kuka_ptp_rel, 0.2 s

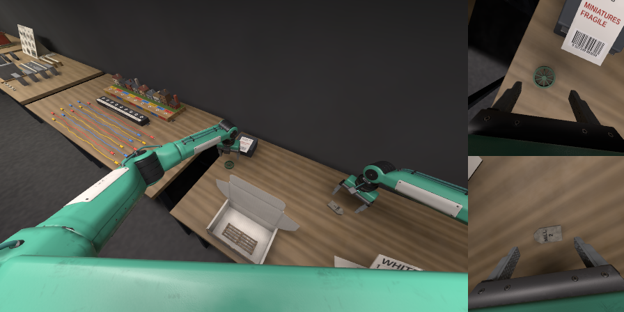R joints 42 73 -70 96 79 -68 -106, 472 -488 93, -6 8 -99, 78 62 0, 98. L joints 61 9 -75 55 58 -76 34, 719 47 94, 11 -2 -99, -19 -98 0, 85. Torso joints 795. Base. Camera 133 0 782, 65 2 -76, 3 -100 0

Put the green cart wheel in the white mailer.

R: PTP_REL {A1 -2.10, A2 -3.09, A3 -0.77, A4 -4.62, A5 -1.12, A6 3.00, A7 -1.05}
L: PTP_REL {A1 -1.71, A2 -2.41, A3 -0.73, A4 -6.45, A5 -0.35, A6 4.25, A7 -2.75}
